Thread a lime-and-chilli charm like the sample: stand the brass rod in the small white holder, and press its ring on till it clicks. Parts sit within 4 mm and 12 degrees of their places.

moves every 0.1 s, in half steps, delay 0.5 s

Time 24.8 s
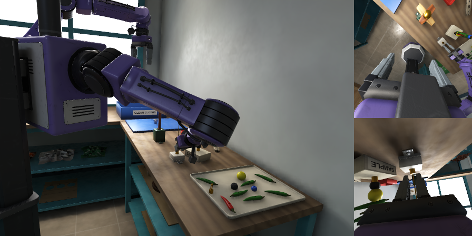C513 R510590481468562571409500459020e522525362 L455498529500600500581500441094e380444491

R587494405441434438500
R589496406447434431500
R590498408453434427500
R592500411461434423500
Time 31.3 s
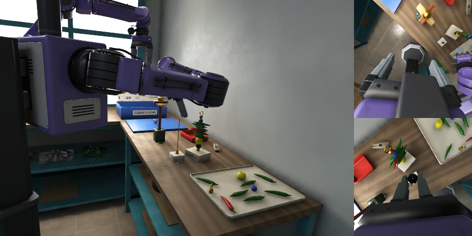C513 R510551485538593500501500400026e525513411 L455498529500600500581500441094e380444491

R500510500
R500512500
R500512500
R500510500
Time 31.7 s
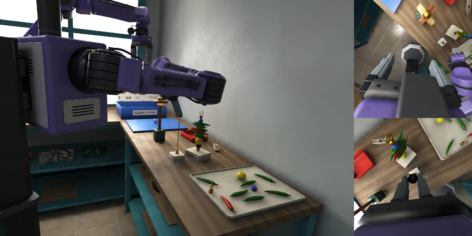C513 R506552487538593500501500400026e525513413 L455498529500600500581500441094e380444491

hold
hold
hold
hold
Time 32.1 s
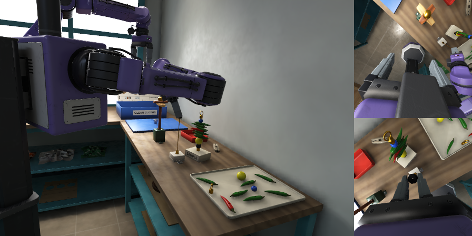C513 R506554487538593500501500400026e525514413 L455498529500600500581500441094e380444491

R498534499
R498568499e494548494
R499600497e489572490
R500612500
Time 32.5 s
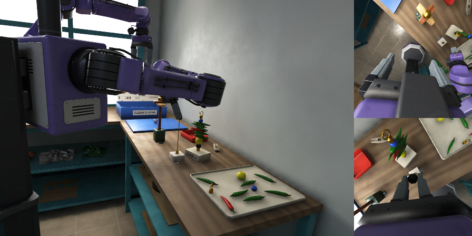C513 R506555487538593500501500400026e525515413 L455498529500600500581500441094e380444491

R501616498
R500616500e484566486
R499616497e481564487
R498612499e481560487
R498588499e484544490
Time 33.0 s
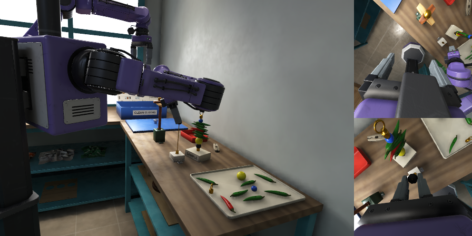C513 R506565487538593500501500400026e523523412 L455498529500600500581500441094e380444491

R500562500e487530494
R500534500
R501520498500500500513
hold
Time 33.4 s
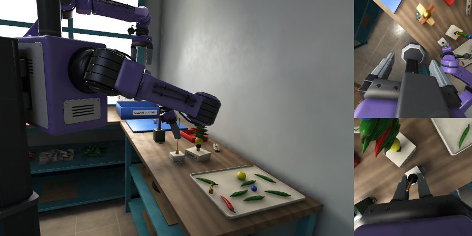C513 R506585487538593500501500400026e521533410 L455498529500600500581500441094e380444491

hold
hold
hold
hold
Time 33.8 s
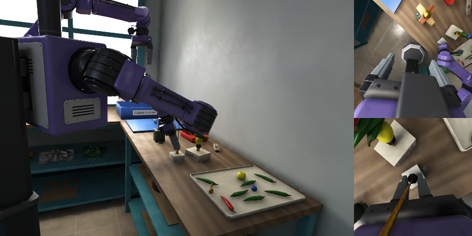C513 R506592487538593500501500400026e519537410 L455498529500600500581500441094e380444491

R498478499
R496458499
R478448490
R459452471e510482495
R451464433e519484464
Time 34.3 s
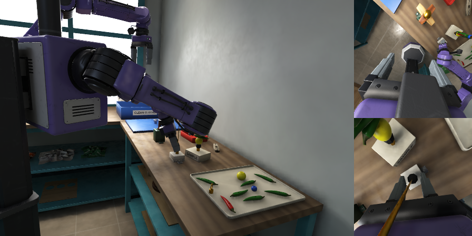C513 R506593486538593500501500400039e519537409 L455498529500600500581500441094e380444491

R461472392e527482427
R495480359e534472381
R532488344e529468345
R571496347
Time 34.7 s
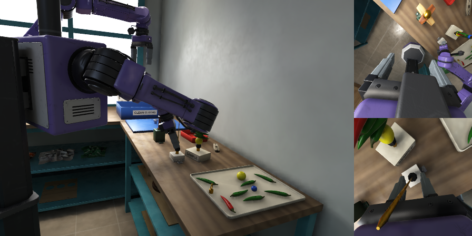C513 R503586484538593500501500400039e520534410 L455498529500600500581500441094e380444491

R601500359497500501508
R627504381498500499500
R644506401
R657508424
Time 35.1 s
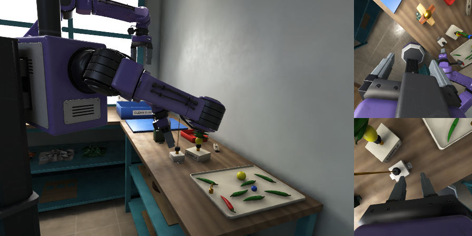C513 R501583468538593501501500400039e525530396 L455498529500600500581500441094e380444491

R667510443
R675512464
R678516480e494490481
R676520499e502514511
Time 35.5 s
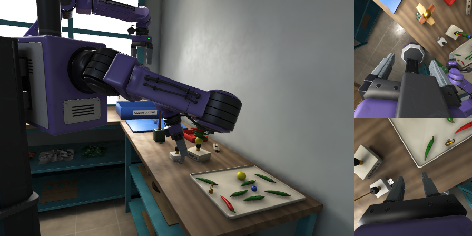C513 R521584447537593500501500400047e526521370 L455498529500600500581500441094e380444491

R668526511
R636530517
R602532518
R559526514
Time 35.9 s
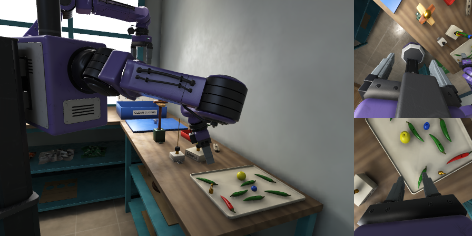C513 R548586441537593500501500400047e524514360 L455498529500600500581500441094e380444491

hold
R509506505
hold
hold
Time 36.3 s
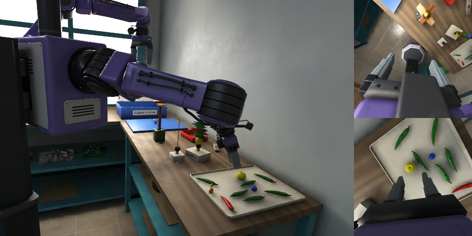C513 R567590443537593500501499400047e525518365 L455498529500600500581500441094e380444491

hold
R499522502
R498542499
R498556499
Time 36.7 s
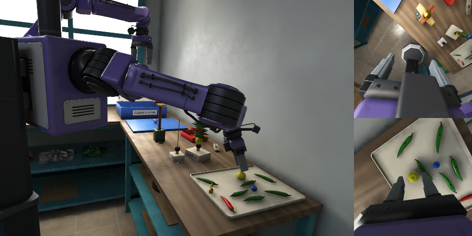C513 R571592444538593500501500400047e525519367 L455498529500600500581500441094e380444491

R501554498
R500542500
R500530500
hold
hold
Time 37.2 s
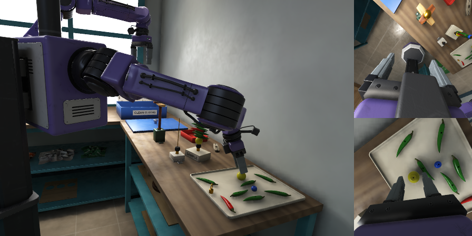C513 R571598444538593500501500400047e525521368 L455498529500600500581500441094e380444491

hold
hold
R500500500500500500484
hold
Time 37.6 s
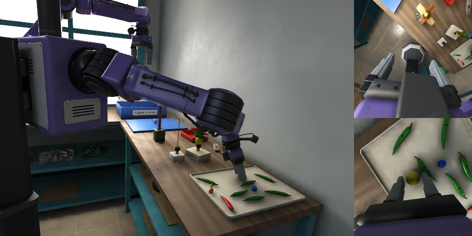C513 R571602444538593500501500400047e525523369 L455498529500600500581500441094e380444491

hold
hold
hold
R498500499500500500494
hold
